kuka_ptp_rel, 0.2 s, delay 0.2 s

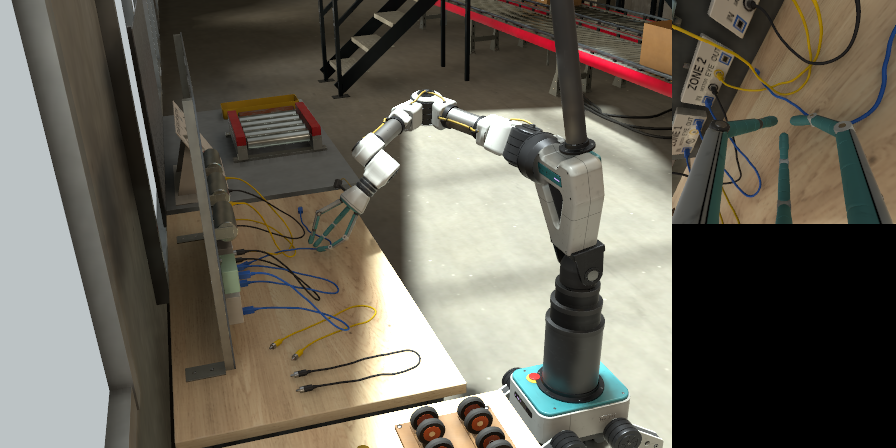R joints 119 67 -111 115 -124 51 57, 692 -262 50, 74 7 -67, -66 -6 -74, 22, tips 0 -18 199, 15 9 200, -15 9 199. Torso joints 211. Base. Camera 1006 1560 986, -18 -88 -43, -97 23 -7

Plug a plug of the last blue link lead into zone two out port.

PTP_REL {A1 -0.08, A2 0.69, A3 -0.30, A4 -2.22, A5 1.74, A6 -2.23, A7 -3.69}
GRIP(22.6)
